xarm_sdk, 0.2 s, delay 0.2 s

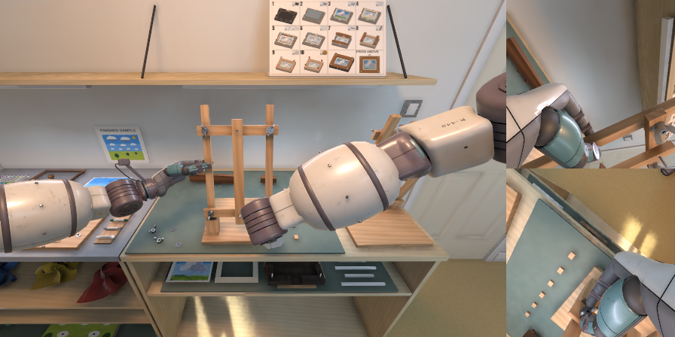R 721 -54 968, 97 3 -25, -24 -16 -96, 4, tips 22 40 153, 24 76 155, 9 54 93. L 801 155 1118, 6 -98 20, -96 0 27, 1, tips 23 -44 153, 24 -74 155, 9 -56 78. Base. Head 0 30. Camera 217 0 1443, 87 0 -50, 0 -100 0
right.set_servo_cartesian([721.0, -54.0, 968.4, -104.8, -8.4, -85.9])
right.set_gripper_position(31)
right.move_thumb(21.8, 40.3, 152.7)
right.move_index(23.7, 75.9, 154.8)
right.move_middle(8.6, 54.3, 93.4)
left.set_servo_cartesian([801.3, 155.2, 1117.9, 53.1, -70.4, 38.8])
left.set_gripper_position(6)
left.move_thumb(22.8, -43.6, 153.3)
left.move_index(23.9, -73.6, 154.8)
left.move_middle(8.9, -55.9, 78.2)
base.move(0.0, 0.0, 0.0)
head.move(0.1, 30.1)

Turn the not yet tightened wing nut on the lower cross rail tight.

right.set_servo_cartesian([720.5, -54.7, 969.2, -105.1, 15.1, -92.3])
right.set_gripper_position(29)
right.move_thumb(21.7, 40.2, 152.7)
right.move_index(23.1, 75.7, 154.9)
right.move_middle(8.6, 54.3, 93.5)
left.set_servo_cartesian([801.2, 155.1, 1118.1, 52.8, -70.5, 39.0])
left.set_gripper_position(0)
left.move_thumb(23.8, -67.5, 144.4)
left.move_index(28.2, -51.6, 146.4)
left.move_middle(8.8, -55.9, 78.1)
